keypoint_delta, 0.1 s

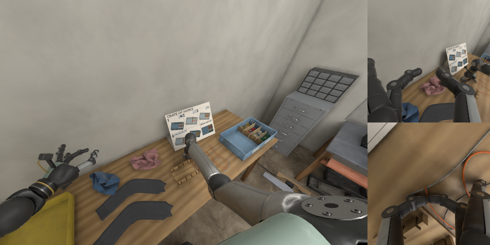R 54 817 550, 4 100 4, 100 -4 -4, 0, tips 0 -10 128, 23 94 137, 0 5 131, -23 100 132. L -389 419 310, 17 21 96, 99 0 -17, 28, tips 0 24 145, 23 -103 129, 0 -22 147, -23 -102 129. Base. Camera 817, 0 64 77, 100 0 0

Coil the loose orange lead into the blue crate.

R501495499497500500497500500t500503499i500498501m500495497r500494505 L500500501t500500500i500500500m500500500r500500500 B500500500
